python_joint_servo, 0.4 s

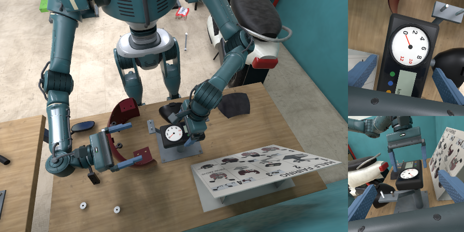R joints 43 28 -27 56 -58 91 -89, 533 -152 268, -9 99 -11, 100 9 0, 110. L joints 63 16 -62 76 -110 90 -42, 522 28 216, -2 -26 -96, -100 6 1, 100. Torso joints 481. Base. Camera 749 -83 786, -45 15 -88, 29 96 1
right.servo_j([0.750, 0.490, -0.477, 0.975, -1.016, 1.595, -1.562])
right.gripper.move(0.110)
left.servo_j([1.103, 0.285, -1.080, 1.329, -1.914, 1.577, -0.733])
left.gripper.move(0.100)
torso.move(0.481)
base.move(0.000, 0.000, 0.000)

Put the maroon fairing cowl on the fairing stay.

left.servo_j([1.166, 0.303, -1.050, 1.359, -1.863, 1.649, -0.711])
